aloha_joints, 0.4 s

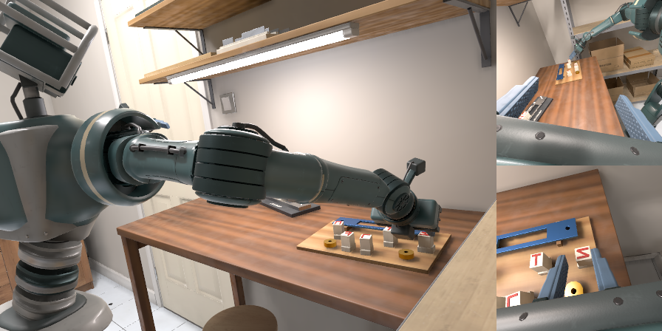R joints 90 114 -110 92 -65 19 -31, 356 -674 966, 78 -15 -61, -19 -98 0, 34. L joints 54 32 -21 93 -56 89 -73, 445 104 1212, -23 -95 -20, -85 29 -43, 110. Torso joints 429. Base. Camera -405 -747 1266, 85 51 -17, 49 -86 -15
[0.941, 0.562, -0.359, 1.616, -0.970, 1.547, -1.270, 1.00, 1.569, 1.994, -1.924, 1.614, -1.139, 0.339, -0.536, 0.31, 0.429, 0.000, 0.000, 0.000]

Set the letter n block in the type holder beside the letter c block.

[0.941, 0.562, -0.359, 1.616, -0.970, 1.547, -1.270, 1.00, 1.576, 1.955, -1.945, 1.575, -1.127, 0.322, -0.533, 0.31, 0.429, 0.000, 0.000, 0.000]
